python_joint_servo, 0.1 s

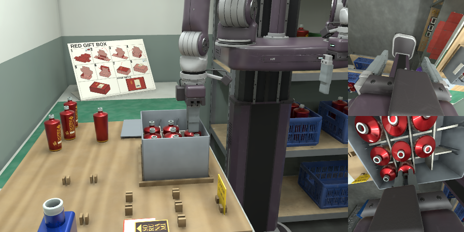R joints 39 18 49 106 1 8 50, 276 -364 956, 0 0 -100, -100 0 0, 15. L joints -31 35 -12 130 0 26 31, 351 12 1072, 0 0 -100, 0 -100 0, 94. Torso joints 837. Base. Camera 1105 -514 1277, -94 11 -33, 12 99 0
right.servo_j([0.683, 0.306, 0.848, 1.857, 0.015, 0.131, 0.878])
right.gripper.move(0.015)
left.servo_j([-0.545, 0.615, -0.212, 2.275, -0.003, 0.462, 0.548])
left.gripper.move(0.094)
torso.move(0.837)
base.move(0.000, 0.000, 0.000)

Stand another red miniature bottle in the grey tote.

right.servo_j([0.681, 0.321, 0.855, 1.847, 0.016, 0.117, 0.878])
right.gripper.move(0.000)
